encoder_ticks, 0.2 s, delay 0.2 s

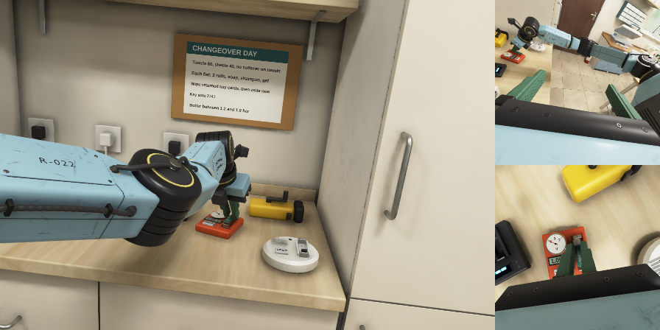R joints 65 41 -50 48 -130 65 17, 657 -506 48, 48 -18 -86, -28 -96 5, 13. L joints 61 3 -20 90 -82 94 -23, 424 -45 343, -27 -91 -31, -96 23 17, 110. Torso joints 276. Camera -154 -565 390, 97 4 -26, 6 -99 10
2788,2520,1479,2590,569,2784,2236,13,2738,2085,1817,3077,1113,3114,1782,110,276

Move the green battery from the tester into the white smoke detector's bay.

2783,2524,1492,2587,590,2777,2227,28,2738,2085,1817,3078,1113,3114,1782,110,276
